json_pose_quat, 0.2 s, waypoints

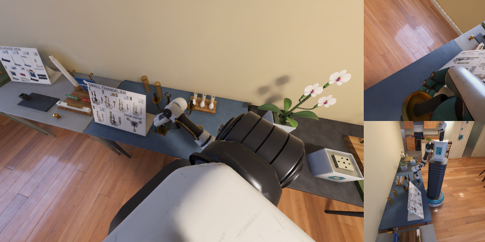R 387 -223 873, 0 0 -100, 61 80 0, 53, tips 15 11 124, 24 80 126, 6 80 125, -10 43 56, -22 42 51. Base. Head -44 57. Camera 40 -53 1547, 39 -38 -84, -70 -72 0
{"arm": {"position": [0.387, -0.223, 0.873], "rotation": [0.000, 0.319, 0.948, 0.001], "gripper": 0.053, "thumb": [0.015, 0.011, 0.124], "index": [0.024, 0.080, 0.126], "middle": [0.006, 0.080, 0.125], "ring": [-0.010, 0.043, 0.056], "little": [-0.022, 0.042, 0.051]}, "base": [0.000, 0.000, 0.000], "head": [-0.773, 1.000]}

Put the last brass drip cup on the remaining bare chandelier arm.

{"arm": {"position": [0.387, -0.223, 0.871], "thumb": [0.015, 0.010, 0.124], "index": [0.024, 0.081, 0.126], "middle": [0.006, 0.081, 0.125]}}
